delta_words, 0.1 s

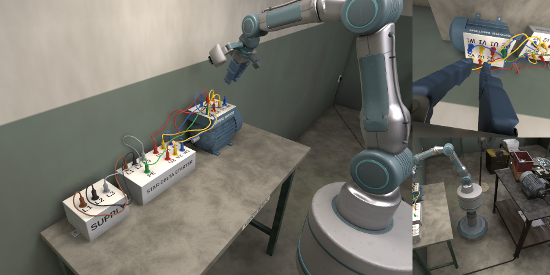R 109 385 1110, -28 91 32, -75 0 -67, 18. Base. Camera 731, 2 52 86, 100 -4 0

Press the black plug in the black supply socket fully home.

R right 40 up 6 near 26 tipaway 0 open 12 B500500500
